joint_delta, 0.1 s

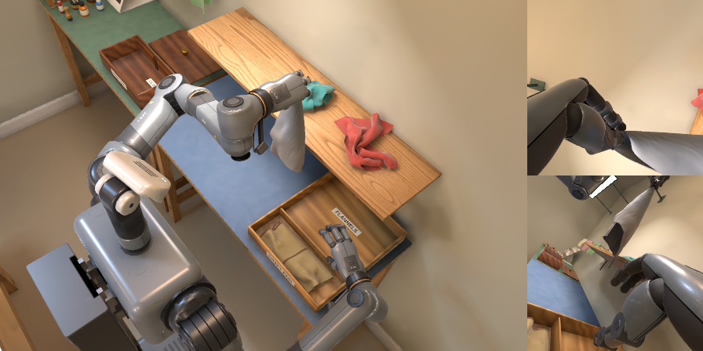R joints 2 24 15 117 99 -78 -54, 499 -184 1092, 25 66 -71, 26 66 71, 70, tips 17 4 124, 27 89 125, 6 90 125, -16 90 121. L joints 86 45 -44 123 23 -108 34, 543 60 1480, 68 43 -60, -74 41 -54, 0, tips 13 -37 124, 24 -50 125, 6 -51 125, -13 -47 121. Torso joints 761. Base. Camera -48 -476 2259, 39 42 -82, 78 -63 5

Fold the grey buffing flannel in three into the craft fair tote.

R500500500500500500500499t500500500i500500500m500500500r500500500 L525497533448522521481500t507472488i498517493m500508496r500499500 B500500500
